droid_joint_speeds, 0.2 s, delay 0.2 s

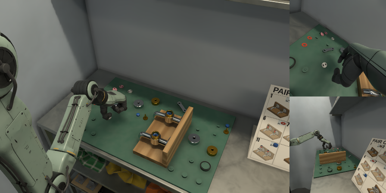R joints -27 -6 116 -16 -77 25, 495 167 60, -1 -1 -100, 100 1 -1, 12, tips 22 34 129, 23 78 131, 8 53 89, -14 49 80. Torso joints 755. Base. Camera 7 -443 841, 56 49 -66, 64 -77 -3

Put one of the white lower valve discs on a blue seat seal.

[-0.12, 0.05, -0.13, -0.07, 0.04, 0.14, 0.90, 0.000, 0.000, 0.000, 0.000, 0.000, 0.000, 0.000, 0.000, 0.000, 0.000, 0.000, 0.000, 0.000, 0.000, 0.000, 0.00]
